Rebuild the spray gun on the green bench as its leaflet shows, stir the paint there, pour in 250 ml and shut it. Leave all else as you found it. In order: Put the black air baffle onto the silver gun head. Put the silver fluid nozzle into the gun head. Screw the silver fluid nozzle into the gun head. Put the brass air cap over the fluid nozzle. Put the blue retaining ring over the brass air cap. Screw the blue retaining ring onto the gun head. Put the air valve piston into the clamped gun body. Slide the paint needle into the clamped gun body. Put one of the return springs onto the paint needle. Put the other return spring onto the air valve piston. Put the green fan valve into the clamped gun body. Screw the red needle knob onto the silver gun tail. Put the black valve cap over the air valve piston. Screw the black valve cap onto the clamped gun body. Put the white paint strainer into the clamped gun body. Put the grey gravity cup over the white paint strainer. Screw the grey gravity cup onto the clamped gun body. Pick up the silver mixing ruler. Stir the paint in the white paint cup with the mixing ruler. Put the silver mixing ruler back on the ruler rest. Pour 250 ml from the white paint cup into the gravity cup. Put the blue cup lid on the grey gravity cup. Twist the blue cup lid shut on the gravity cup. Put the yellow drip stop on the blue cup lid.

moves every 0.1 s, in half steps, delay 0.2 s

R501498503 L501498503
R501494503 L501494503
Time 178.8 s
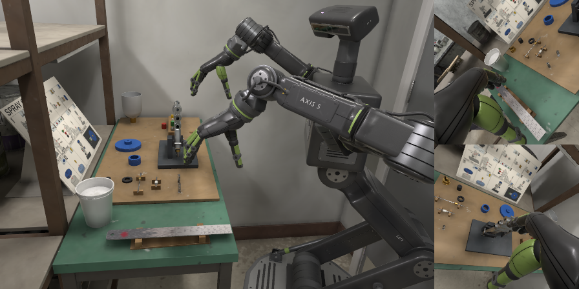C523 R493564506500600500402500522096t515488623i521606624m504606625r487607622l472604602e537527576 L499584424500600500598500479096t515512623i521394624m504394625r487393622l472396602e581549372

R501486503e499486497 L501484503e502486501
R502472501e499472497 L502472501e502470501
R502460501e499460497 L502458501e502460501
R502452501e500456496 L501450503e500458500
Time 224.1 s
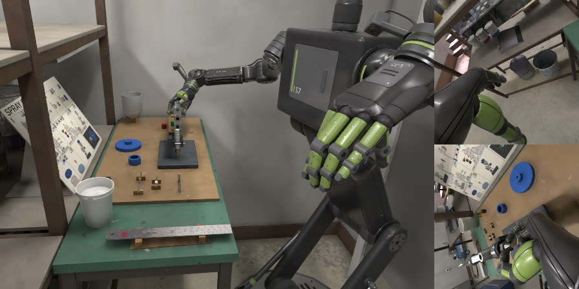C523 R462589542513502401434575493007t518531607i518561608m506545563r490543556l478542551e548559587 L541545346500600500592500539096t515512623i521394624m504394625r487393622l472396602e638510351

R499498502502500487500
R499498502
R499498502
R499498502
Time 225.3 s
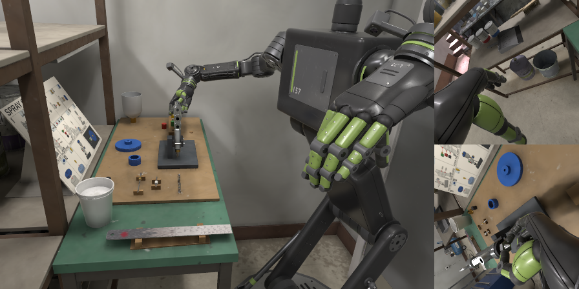C523 R462588544513502401447585495007t518531607i518561608m506545563r490543556l478542551e544554589 L541545346500600500592500539096t515512623i521394624m504394625r487393622l472396602e638511351

R498498508496500531500
R498500504497502519500
R498500499499502506500
R499498497
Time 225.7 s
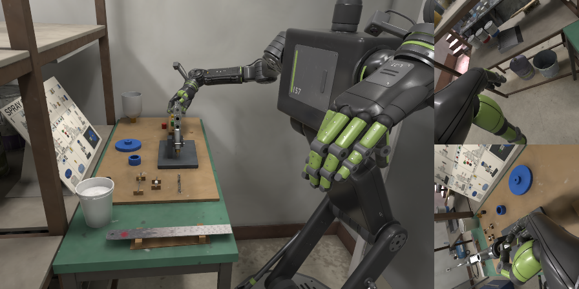C523 R462588545513502401430571492007t518531607i518561608m506545563r490543556l478542551e548560587 L541545346500600500592500539096t515512623i521394624m504394625r487393622l472396602e638511351

hold
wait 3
R499500497
R500502496
R500502496502500501500
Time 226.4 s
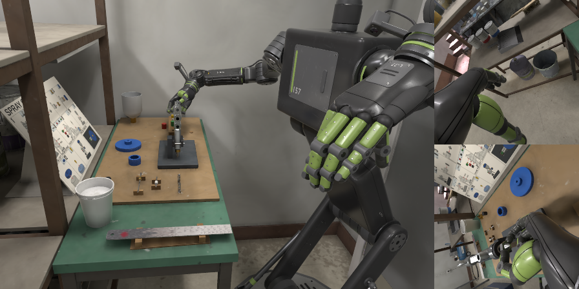C523 R462589545512502401429570493007t518531607i518561608m506545563r490543556l478542551e549561586 L541545346500600500592500539096t515512623i521394624m504394625r487393622l472396602e638511351

R500502496
hold
R500500496
R498498495
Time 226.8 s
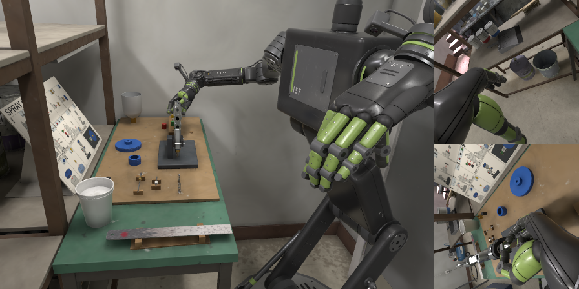C523 R462589545512502401429570493007t518531607i518561608m506545563r490543556l478542551e549561586 L541545346500600500592500539096t515512623i521394624m504394625r487393622l472396602e638511351

R500498496
R500498496
R500498496
R500498496
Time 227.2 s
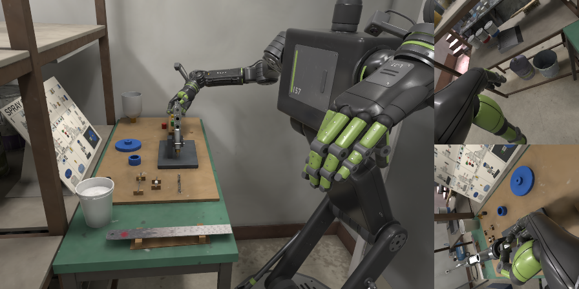C523 R462589544512502401429570493007t518531607i518561608m506545563r490543556l478542551e549561586 L541545346500600500592500539096t515512623i521394624m504394625r487393622l472396602e638511351

R500500496
R500500496
R500498496
R500498496
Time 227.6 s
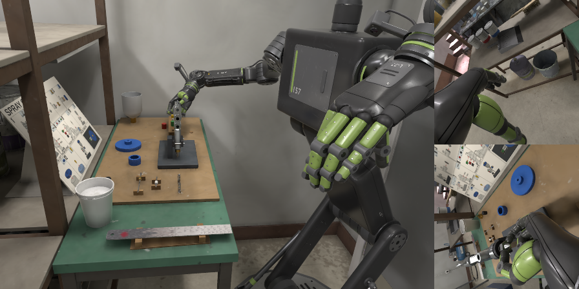C523 R462589543512502401429570493007t518531607i518561608m506545563r490543556l478542551e549561586 L541545346500600500592500539096t515512623i521394624m504394625r487393622l472396602e638511351

hold
R500500496
hold
R500498496
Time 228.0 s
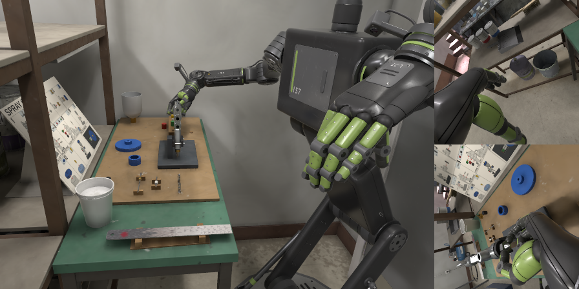C523 R462589542512502401429570493007t518531607i518561608m506545563r490543556l478542551e549561586 L541545346500600500592500539096t515512623i521394624m504394625r487393622l472396602e638511351

R500498496
hold
hold
R499498497
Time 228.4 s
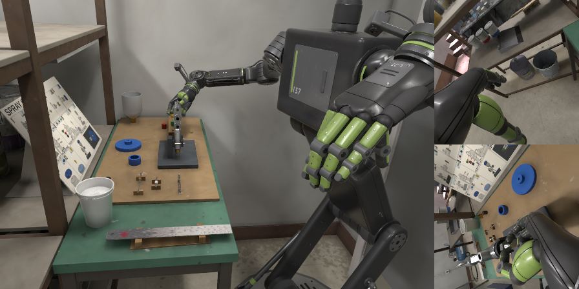C523 R462589542512502401429570493007t518531607i518561608m506545563r490543556l478542551e550561586 L541545346500600500592500539096t515512623i521394624m504394625r487393622l472396602e638511351

hold
hold
hold
hold
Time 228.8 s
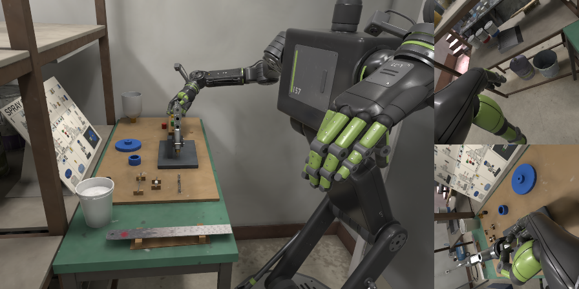C523 R462589542512502401429570493007t517531607i518561608m506545563r490543556l478542551e550561586 L541545346500600500592500539096t515512623i521394624m504394625r487393622l472396602e638511351

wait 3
R500496496501500494500
R500496496503500479500
R501498498503500470500
R499498497499500511500
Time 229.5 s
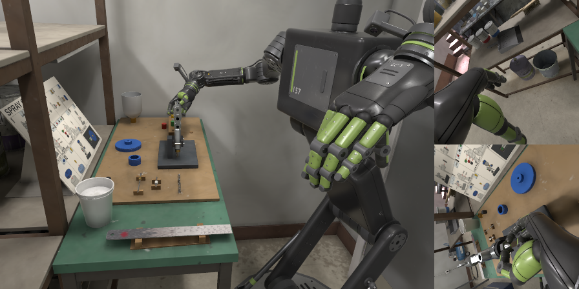C523 R462589542512502401432573494007t517531607i518561608m506545563r490543556l478542551e549560587 L541545346500600500592500539096t515512623i521394624m504394625r487393622l472396602e638511351

hold
hold
R500498500
hold
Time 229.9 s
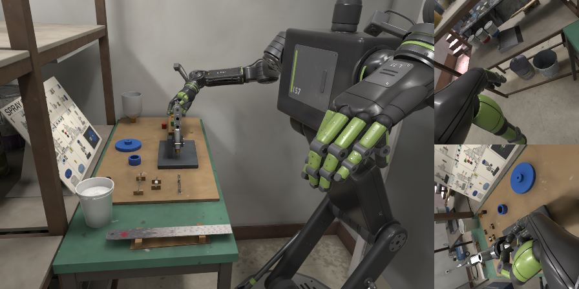C523 R462589541512503401430572494007t517531607i518561608m506545563r490543556l478542551e549560587 L541545346500600500592500539096t515512623i521394624m504394625r487393622l472396602e638511351

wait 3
R500498500
R499498502
R498498504
hold
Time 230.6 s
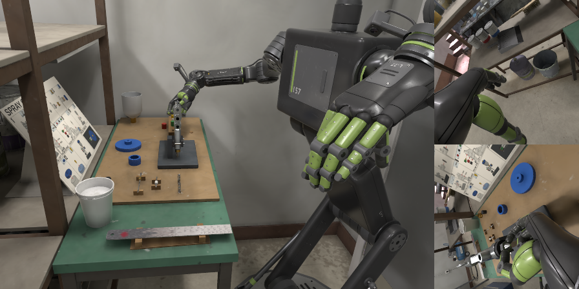C523 R462589542512503401430572494007t517531607i518561608m506545563r490543556l478542551e549560587 L541545346500600500592500539096t515512623i521394624m504394625r487393622l472396602e638511351

R499498502
hold
R499500502
R499500502
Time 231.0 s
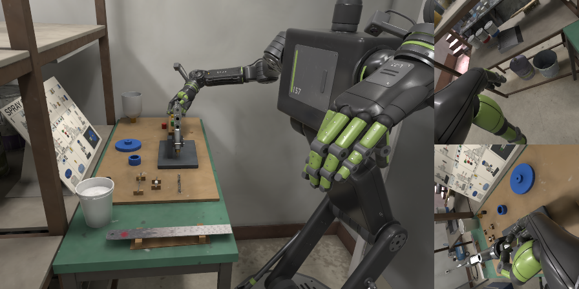C523 R462589542512503401430572494007t517531607i518561608m506545563r490543556l478542551e549560587 L541545346500600500592500539096t515512623i521394624m504394625r487393622l472396602e638511351

hold
hold
R499498502497500514500
R497500505496500527500
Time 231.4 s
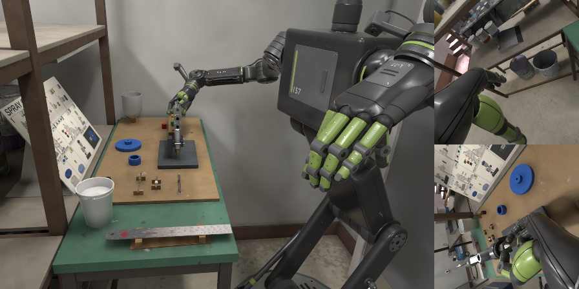C523 R462589543512503401430572494007t517531607i518561608m506545563r490543556l478542551e549559587 L541545346500600500592500539096t515512623i521394624m504394625r487393622l472396602e638511351

R498500508496500531500
R499500506497500530500e512540479
R498500504497502519500
hold
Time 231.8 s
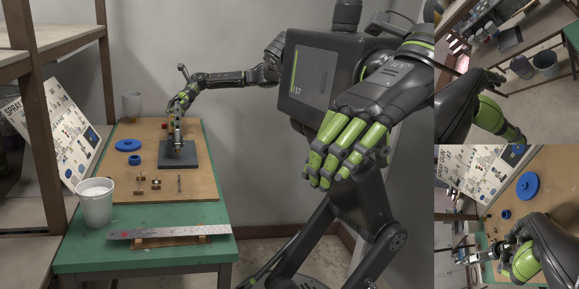C523 R462589544512502401420560492007t517531607i518561608m506545563r490543556l478542551e551564585 L541545346500600500592500539096t515512623i521394624m504394625r487393622l472396602e638511351

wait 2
R499498497
R499496497500498500500
hold
R499498497
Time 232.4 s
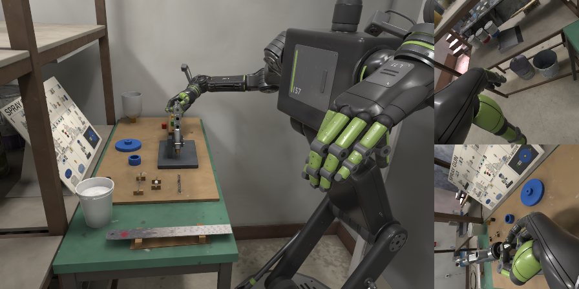C523 R461589544511502401415553492007t517531607i518561608m506545563r490543556l478542551e552568583 L541545346500600500592500539096t515512623i521394624m504394625r487393622l472396602e638511351

R498498495
hold
R500500496
R500500496
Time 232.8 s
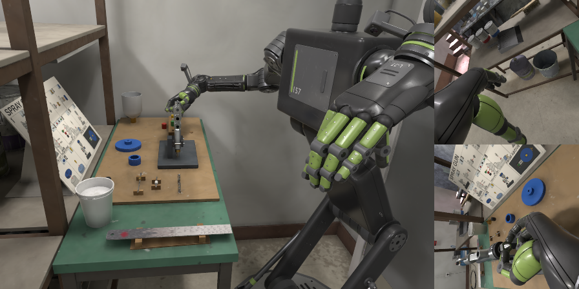C523 R461589544512502401415553491007t517531607i518561608m506545563r490543556l478542551e551568583 L541545346500600500592500539096t515512623i521394624m504394625r487393622l472396602e638511351

R500500496
R500498496
R500498496
R500498496
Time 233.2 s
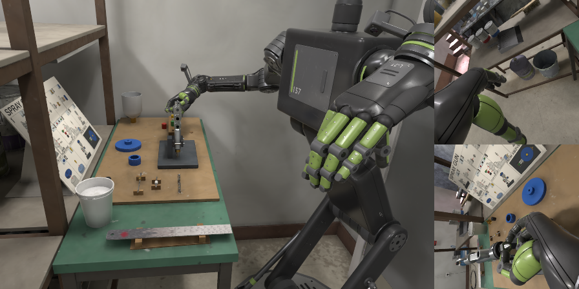C523 R461589543512502401415553491007t517531607i518561608m506545563r490543556l478542551e552568583 L541545346500600500592500539096t515512623i521394624m504394625r487393622l472396602e638511351

R500500496
R500500496
R500498496
R500498496
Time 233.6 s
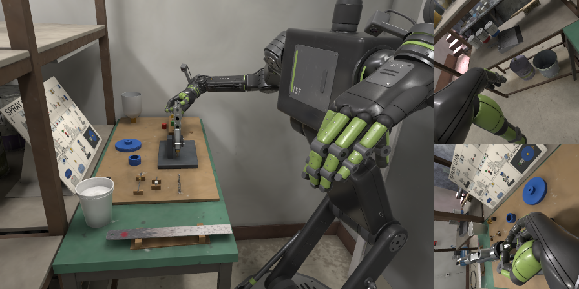C523 R462589543512502401415553491007t517531607i518561608m506545563r490543556l478542551e552568583 L541545346500600500592500539096t515512623i521394624m504394625r487393622l472396602e638511351

R500498496
R500500496
hold
hold
